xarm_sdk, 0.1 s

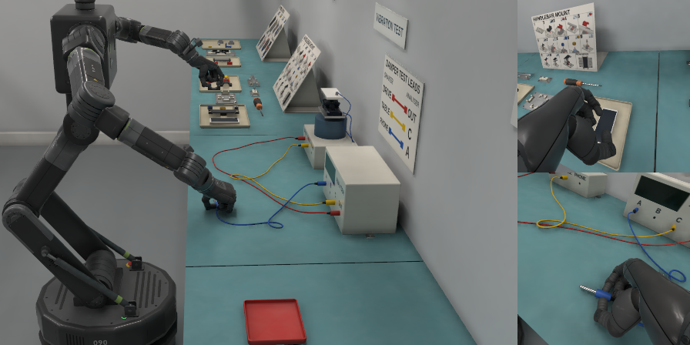R 402 -460 -5, -9 37 -92, 97 23 0, 1, tips 18 34 105, 19 57 107, 7 44 72, -10 41 63, -21 39 57. L 419 304 162, 22 -30 -93, -80 -60 0, 14, tips 17 -26 106, 17 -68 108, 6 -43 74, -10 -40 66, -21 -39 59. Base. Camera 323 -2223 823, 10 92 -37, 99 -10 2
right.set_servo_cartesian([402.5, -459.9, -4.6, -179.9, -22.5, 103.3])
right.set_gripper_position(11)
right.move_thumb(17.7, 34.0, 105.3)
right.move_index(18.6, 56.7, 107.0)
right.move_middle(6.6, 43.8, 71.8)
right.move_ring(-9.9, 40.6, 63.2)
right.move_little(-21.0, 39.0, 57.2)
left.set_servo_cartesian([419.5, 304.2, 162.2, 179.9, -22.1, -53.0])
left.set_gripper_position(125)
left.move_thumb(17.2, -26.2, 106.3)
left.move_index(17.4, -67.6, 107.7)
left.move_middle(5.9, -43.2, 74.0)
left.move_ring(-10.1, -40.1, 65.8)
left.move_little(-21.3, -38.7, 59.3)
base.move(0.0, 0.0, 0.0)

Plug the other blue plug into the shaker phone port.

right.set_servo_cartesian([402.4, -460.5, 6.5, -179.9, -22.5, 103.3])
right.set_gripper_position(0)
right.move_thumb(18.7, 43.0, 102.3)
right.move_index(20.6, 47.7, 103.0)
right.move_middle(6.6, 43.8, 68.8)
right.move_ring(-9.9, 40.6, 60.2)
right.move_little(-20.0, 40.0, 54.2)
left.set_servo_cartesian([419.4, 304.2, 162.3, 179.9, -22.1, -53.0])
left.set_gripper_position(129)
left.move_thumb(16.9, -25.9, 106.0)
left.move_index(17.3, -67.5, 107.6)
left.move_middle(5.8, -43.3, 73.5)
left.move_ring(-10.2, -40.1, 65.7)
left.move_little(-20.9, -38.8, 59.3)
base.move(-0.1, 0.0, 0.0)
